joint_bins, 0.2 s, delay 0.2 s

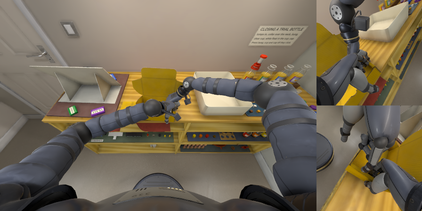R joints 82 28 -109 76 108 -48 -47, 556 -101 874, -1 -21 -98, 9 97 -21, 4, tips 15 33 123, 19 51 123, 3 52 123, -12 53 120, -27 52 109. L joints 47 19 -70 108 27 -69 50, 472 -73 925, 0 -16 -99, -86 51 -8, 53, tips 15 0 125, 15 -93 125, 7 -43 74, -10 -40 66, -22 -39 59. Torso joints 756. Base. Head 0 52. Camera 121 1 1461, 62 0 -78, 0 -100 0

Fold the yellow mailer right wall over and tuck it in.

128 128 128 127 129 128 127 0 128 128 128 128 128 128 128 128 128 128 128 128 128 128 128 125 129 127 126 125 132 128 140 128 128 128 128 128 128 128 128 128 128 128 128 128 128 128 128 128 128 128 128 128
